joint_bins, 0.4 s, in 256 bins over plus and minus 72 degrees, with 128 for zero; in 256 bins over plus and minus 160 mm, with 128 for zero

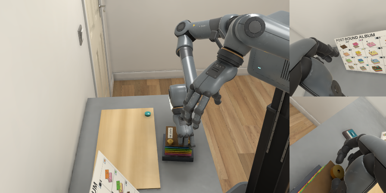R joints 9 74 -49 129 57 -35 -9, 401 -181 939, -1 0 -100, 48 88 0, 16, tips 17 24 107, 26 69 109, 6 43 73, -13 40 65. L joints 98 57 -64 86 -103 85 -129, 604 59 1367, 0 0 -100, -100 0 0, 96, tips 17 13 122, 29 -106 123, 6 -107 125, -18 -107 121. Torso joints 818. Base. Camera 1103 476 1858, -49 -66 -58, -79 61 -3

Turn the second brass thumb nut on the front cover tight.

158 117 121 106 192 88 30 43 128 128 128 128 128 128 128 128 129 128 128 129 128 128 128 128 128 128 128 255 128 128 128 128 128 128 128 128 128 128 128 128 128 128 128 128
